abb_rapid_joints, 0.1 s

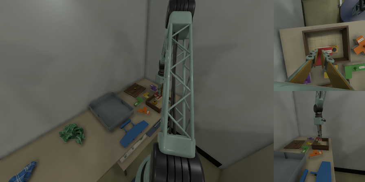R joints 54 52 99 -5 32 144, 482 -650 885, -6 2 -100, 24 97 0, 14. Torso joints 223. Base. Camera 40 150 1662, 54 -54 -65, -70 -71 0
MoveAbsJ [54.1,52.3,98.8,-4.6,31.9,143.7], vmax, fine, tool0;
g_MoveTo 14.0;
Set_torso [223.2];
Set_base [0.0,0.0,0.0];

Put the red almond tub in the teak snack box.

MoveAbsJ [54.1,52.7,98.8,-4.7,31.4,143.8], vmax, fine, tool0;
g_MoveTo 0.8;
